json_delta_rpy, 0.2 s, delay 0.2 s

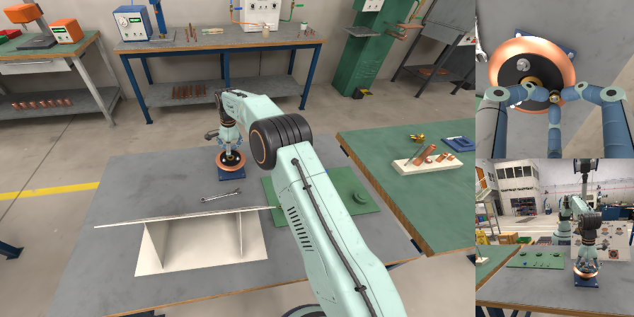R 661 117 948, 1 0 -100, 98 -21 1, 19, tips 0 -18 133, 16 9 133, -15 8 132. Base. Camera 49 195 1551, 67 -13 -73, -18 -98 0

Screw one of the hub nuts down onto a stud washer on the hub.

{"arm": {"rotation": {"roll": -0.5, "pitch": 0.2, "yaw": 25.3}}}
